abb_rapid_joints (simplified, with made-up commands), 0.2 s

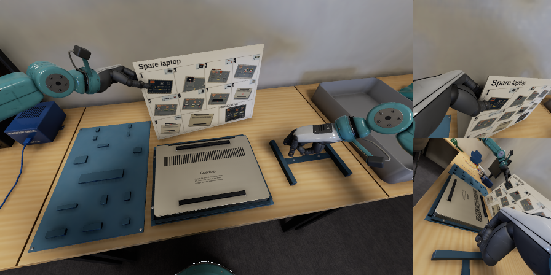R joints 48 62 -41 103 100 -61 -48, 484 -248 95, 4 13 -99, 31 94 14, 0, tips 21 44 80, 17 48 124, 6 44 75. L joints 85 62 -78 97 87 -26 72, 634 213 227, 16 -86 -49, -96 -26 14, 0, tips 15 -39 124, 21 -51 126, 4 -52 124. Torso joints 226. Base. Camera 179 3 530, 63 3 -77, 4 -100 0
T_ROB_R: MoveAbsJ [48.5,61.5,-41.5,103.4,99.8,-61.4,-48.3], v10, fine, tool0;
T_ROB_R: g_MoveTo 0.0;
T_ROB_R: Set_thumb [20.9,43.8,80.4];
T_ROB_R: Set_index [17.2,47.5,124.4];
T_ROB_R: Set_middle [5.9,43.6,74.7];
T_ROB_L: MoveAbsJ [85.1,61.8,-78.3,96.8,87.0,-26.5,72.4], v10, fine, tool0;
T_ROB_L: g_MoveTo 0.0;
T_ROB_L: Set_thumb [15.2,-39.3,123.7];
T_ROB_L: Set_index [20.8,-51.4,125.8];
T_ROB_L: Set_middle [4.4,-51.6,124.4];
Set_torso [225.8];
Set_base [0.0,0.0,0.0];

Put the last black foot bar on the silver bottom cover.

T_ROB_R: MoveAbsJ [48.6,61.7,-41.3,103.7,100.0,-61.5,-48.1], v10, fine, tool0;
T_ROB_R: Set_thumb [21.1,44.3,81.0];
T_ROB_R: Set_index [17.2,47.4,124.5];
T_ROB_R: Set_middle [5.9,43.6,74.6];
T_ROB_L: MoveAbsJ [87.9,56.6,-79.0,85.9,101.1,-32.6,61.8], v300, fine, tool0;
T_ROB_L: Set_thumb [17.3,-66.8,109.9];
T_ROB_L: Set_index [18.4,-30.2,116.0];
T_ROB_L: Set_middle [4.7,-47.0,122.1];
Set_torso [223.7];
